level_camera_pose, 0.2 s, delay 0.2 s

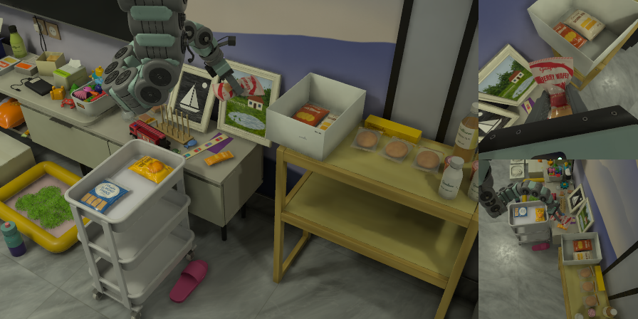R -31 944 1529, 46 87 19, 37 1 -93, 36. Base. Camera 1843, -2 64 77, 100 2 0
R492736632546587519537501407036 B500500500

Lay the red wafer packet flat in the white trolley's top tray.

R466749628543587524546502411036
